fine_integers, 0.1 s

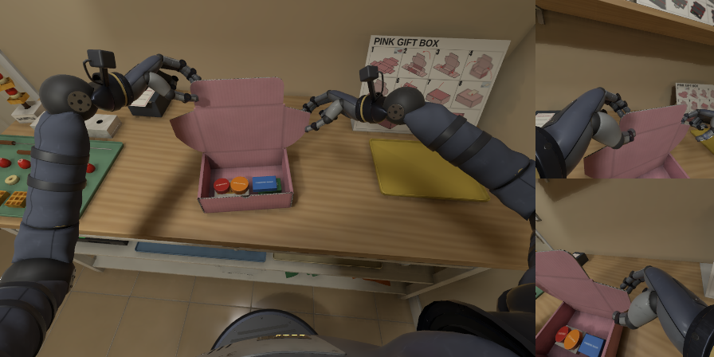R 590 -182 191, 6 77 -64, 100 -8 -1, 44, tips 15 17 125, 23 77 126, 6 74 126, -10 41 66, -22 40 59. L 611 89 294, 14 -78 -61, -94 8 -32, 30, tips 15 -24 124, 24 -70 125, 6 -69 125, -10 -40 66, -21 -39 60. Base. Head -8 54. Camera 123 -10 600, 58 -8 -81, -14 -99 0
59025,-18237,19069,-17819,-16329,-8283,4392,1491,1657,12465,2328,7682,12582,633,7416,12575,-961,4058,6567,-2162,3951,5926,61130,8877,29376,15469,-19602,10859,3045,1534,-2391,12409,2366,-6994,12511,623,-6878,12524,-980,-4039,6593,-2128,-3930,5962,0,0,0,-1400,9439

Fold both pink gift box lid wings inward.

58878,-17311,18352,-17876,-16272,-8313,3528,1491,2057,12465,2328,7082,12582,633,6816,12575,-962,4058,6573,-2125,3946,5867,61298,7734,28467,15313,-19744,11010,2405,1534,-2691,12409,2366,-6594,12511,623,-6378,12524,-982,-4037,6596,-2104,-3934,5974,-5,-2,-1,-1407,9435
